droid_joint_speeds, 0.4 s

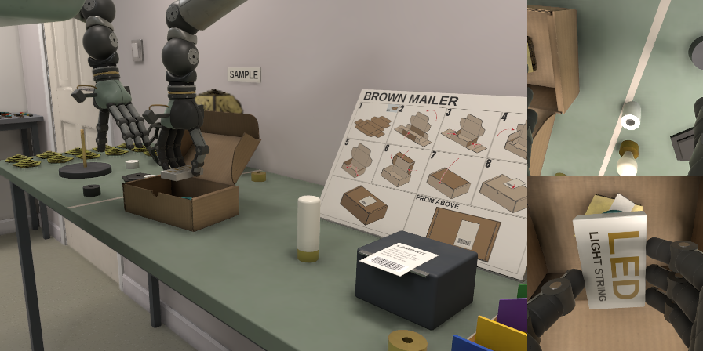R joints 83 11 -112 104 -69 -12 95, 403 -14 102, -1 -1 -100, 5 100 -1, 46, tips 0 -33 144, 23 31 147, 0 31 147, -23 31 146. L joints 86 51 -112 125 -61 -13 67, 382 179 138, -1 -17 -98, 5 98 -17, 126, tips 0 76 145, 23 -74 146, 0 -74 146, -23 -74 147. Torso joints 873. Base. Camera -326 -729 322, 80 56 -23, 57 -82 0

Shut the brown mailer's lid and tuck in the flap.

[-0.05, -0.04, -0.04, -0.08, 0.05, -0.03, -0.04, 0.75, 0.000, 0.000, 0.000, 0.000, 0.000, 0.000, 0.000, 0.000, 0.000, 0.000, 0.000, 0.000, 0.00, 0.01, 0.00, 0.00, 0.00, 0.00, 0.00, 0.00, 0.000, 0.000, 0.000, 0.000, 0.000, 0.000, 0.000, 0.000, 0.000, 0.000, 0.000, 0.000, -0.001, 0.000, 0.000, 0.000]
